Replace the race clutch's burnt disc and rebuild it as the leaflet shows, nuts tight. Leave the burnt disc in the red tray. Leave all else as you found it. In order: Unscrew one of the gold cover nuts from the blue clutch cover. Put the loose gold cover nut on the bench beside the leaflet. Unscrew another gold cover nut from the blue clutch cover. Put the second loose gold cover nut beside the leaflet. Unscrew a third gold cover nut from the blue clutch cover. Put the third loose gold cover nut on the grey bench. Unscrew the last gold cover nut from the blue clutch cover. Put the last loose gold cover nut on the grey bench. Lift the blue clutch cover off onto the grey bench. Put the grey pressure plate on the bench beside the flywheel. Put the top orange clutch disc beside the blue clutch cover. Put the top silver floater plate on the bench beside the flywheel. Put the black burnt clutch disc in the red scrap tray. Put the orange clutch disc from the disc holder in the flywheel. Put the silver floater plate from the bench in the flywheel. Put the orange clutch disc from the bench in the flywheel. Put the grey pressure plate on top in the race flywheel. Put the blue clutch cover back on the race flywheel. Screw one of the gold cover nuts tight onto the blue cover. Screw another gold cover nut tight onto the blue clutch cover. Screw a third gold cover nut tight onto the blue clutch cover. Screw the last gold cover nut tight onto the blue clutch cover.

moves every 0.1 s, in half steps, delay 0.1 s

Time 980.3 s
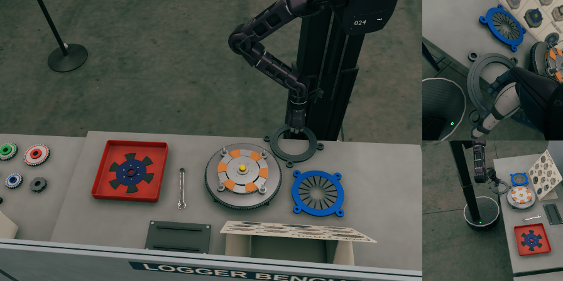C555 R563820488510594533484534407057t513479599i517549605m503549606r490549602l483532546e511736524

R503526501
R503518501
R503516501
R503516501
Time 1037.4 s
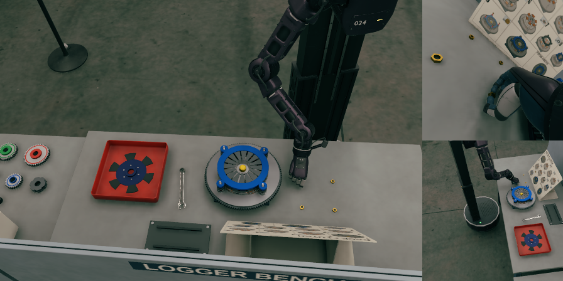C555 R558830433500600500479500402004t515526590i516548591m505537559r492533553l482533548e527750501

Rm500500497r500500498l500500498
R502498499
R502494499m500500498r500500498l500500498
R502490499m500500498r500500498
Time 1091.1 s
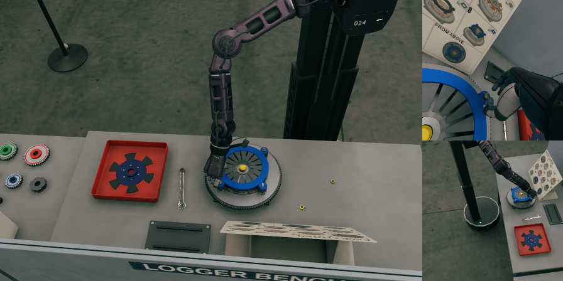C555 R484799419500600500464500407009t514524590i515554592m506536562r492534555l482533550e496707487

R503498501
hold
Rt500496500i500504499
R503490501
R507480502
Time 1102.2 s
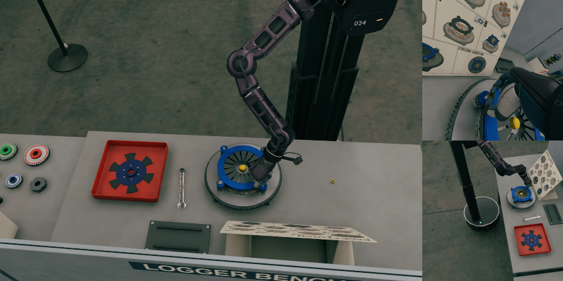C555 R520803415500600500422500437005t514525591i515546592m506538552r491536547l482535543e508723480

R502506499
R503508501
R503508501
R503508501
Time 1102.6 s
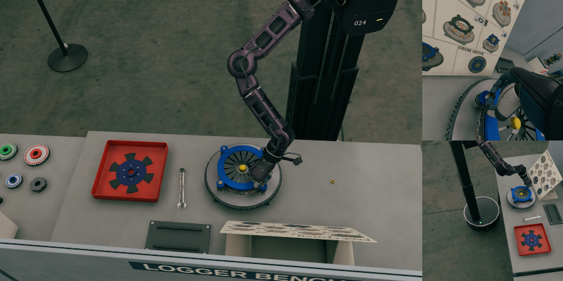C555 R520803415500600500422500437004t514525591i516546591m506538552r491536547l482535543e508724480

R503508501
hold
R503502503
hold
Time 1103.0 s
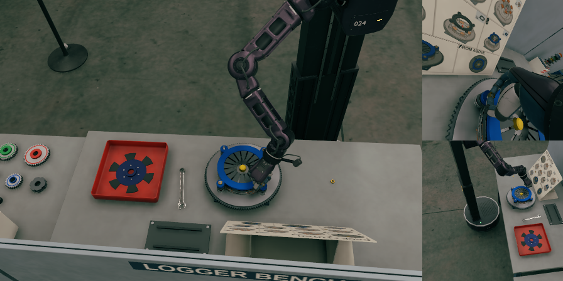C555 R520805415500600500422500437004t514525591i516546592m506538552r491536547l482535543e508725480

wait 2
R506502504t500501499i501497498
R508502505t500501500i500499500
Rt500498500i500502500
Rt500495501i500503500
Rt500494500i500503499
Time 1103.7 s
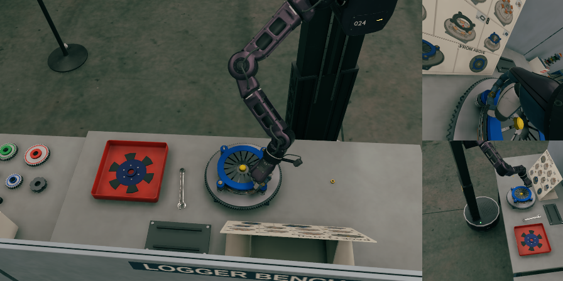C555 R521805415500600500422500437007t514524591i515549592m506538552r491536547l482535543e509725480

Rt500499500
Ri499501500
hold
hold
R519500499
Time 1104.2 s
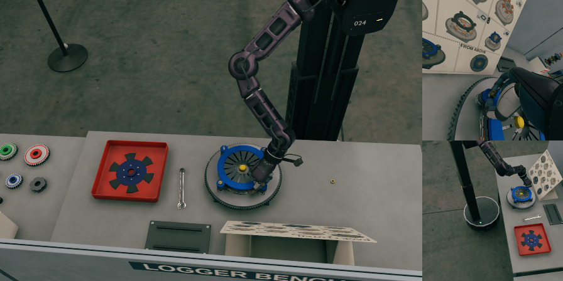C555 R521805416500600500422500437010t514522591i515552592m506538552r491536547l482535543e509725480

R530500501
R515498516i500499499
R487500533
R461500521i500495498
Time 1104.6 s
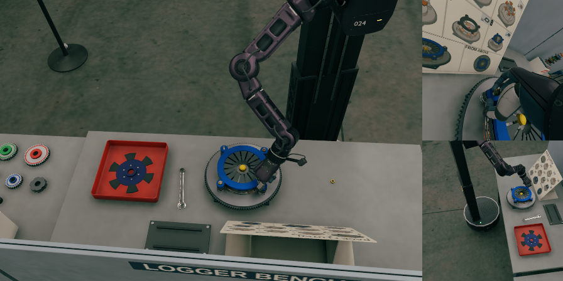C555 R524805416500600499423500436012t514522591i515556593m506538552r491536547l482535543e509725480

R454500502
R483498472i501494498
R519498459t500501500i499502500m500499504r500500502l500500502
R545500479i499504501m500499505r500499503l500499503
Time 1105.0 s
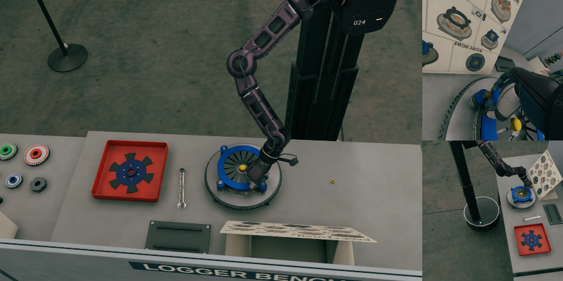C555 R518805415500600500422500437010t513522591i515550591m506538553r491536547l482535543e508724481

R545498506t503502499l500499502
R515500535t502502499m500499504l500500501
R480498544i500501500m500499504r500500502l500500501e473478519
R459498522
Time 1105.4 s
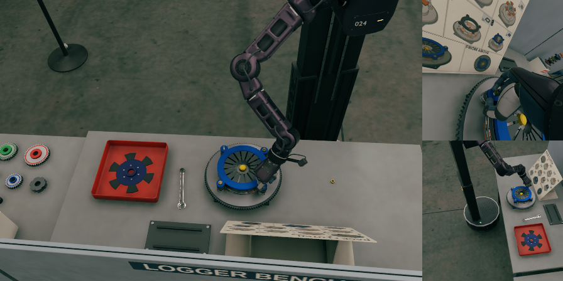C555 R524805416500600499423500436010t514524591i515555592m506537558r492535550l482534545e510727480

R451500501l500500502
R485498471i500497499r500500502
R521498458i500499500m500500501
R545500479l500500501
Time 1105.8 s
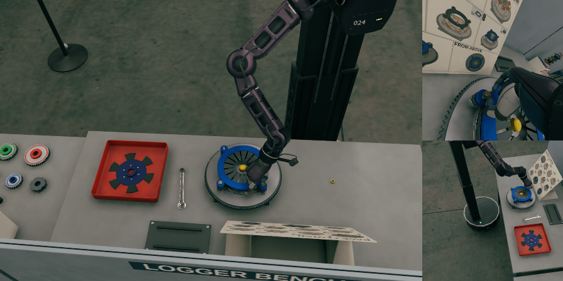C555 R519805415500600500422500437010t511522591i515554591m506536561r492535553l481534547e509725479

R547498506t504502499r500500502
R517502534t503502499
R483500545t501501500l501500501
R459498522r500499501l501499502
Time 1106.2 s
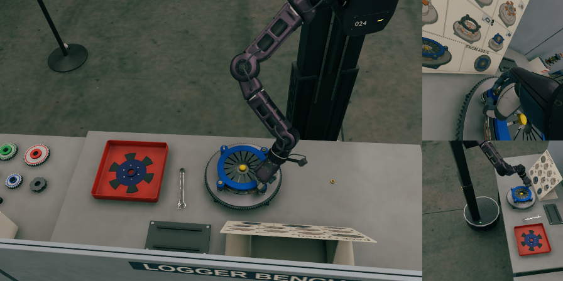C555 R523805416500600499423500436010t515524590i515558593m506536562r492535554l481534548e509725480

R455500500l501500501
R486498469l500499501
R520498456m500500501
R545498477
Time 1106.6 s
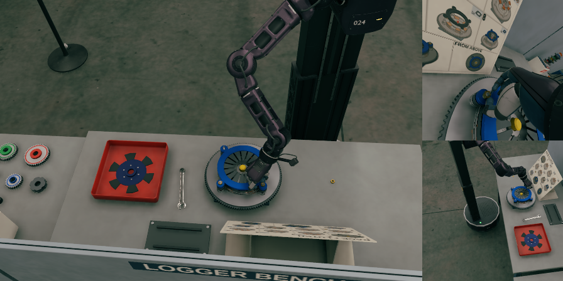C555 R519805415500600500422500437011t512522591i515554592m506536562r492534555l482533550e509725479

R544498505
R517502534t502502499
R483500545
R460498524e476476511
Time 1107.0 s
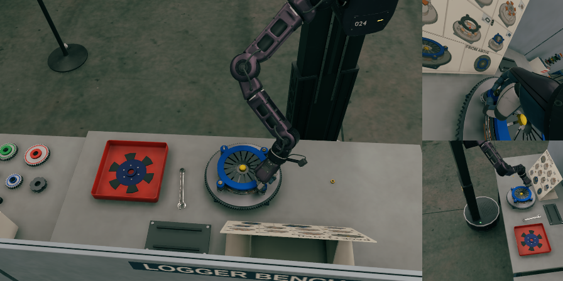C555 R524805416500600499423500437009t515525591i515556592m506536562r492534555l482533550e510727480

R455500500
R486498469
R521500458
R545500479
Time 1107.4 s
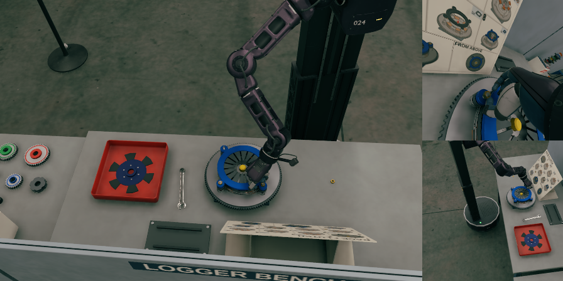C555 R519806415500600500422500437010t512522591i515554592m506536562r492534555l482533550e509725479

R546498504
R516500532
R482500543
R459498522
